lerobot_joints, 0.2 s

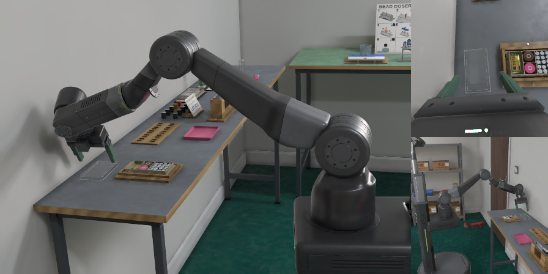R joints 10 69 42 -33 70 -82, 743 -295 57, -5 -50 -86, -99 11 0, 93. Torso joints 414. Base. Camera 192 1225 622, 14 -94 -31, -99 -13 -5
{"j1.pos": 10.3, "j2.pos": 68.9, "j3.pos": 42.3, "j4.pos": -32.7, "j5.pos": 69.5, "j6.pos": -82.1, "grip.pos": 85, "t1.pos": 413.7, "forward.pos": 0.0, "left.pos": 0.0, "turn_left.pos": 0.0}

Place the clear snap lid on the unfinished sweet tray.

{"j1.pos": 10.7, "j2.pos": 70.2, "j3.pos": 40.6, "j4.pos": -32.6, "j5.pos": 69.7, "j6.pos": -82.7, "grip.pos": 85, "t1.pos": 413.6, "forward.pos": 0.0, "left.pos": 0.0, "turn_left.pos": 0.0}
